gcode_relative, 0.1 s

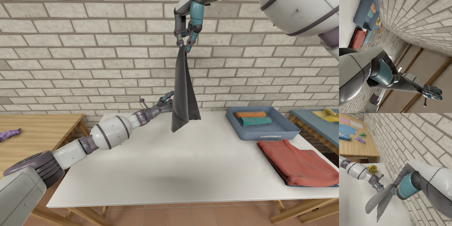R 653 -56 1424, 0 5 -100, 70 71 4, 0, tips 22 48 152, 25 70 154, 9 56 81. L 691 -22 1214, -32 -38 87, -27 92 29, 0, tips 22 -48 152, 24 -71 154, 9 -56 81. Base. Head 0 38. Camera 176 0 1501, 79 0 -62, 0 -100 0

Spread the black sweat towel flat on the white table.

T1 G91 G1 X1.3 Y-1.6 Z-2.3 A1.0 B0.0 C-0.5 S0.0
T2 G91 G1 X-0.1 Y2.9 Z0.1 A0.5 B-0.9 C0.7 S0.0
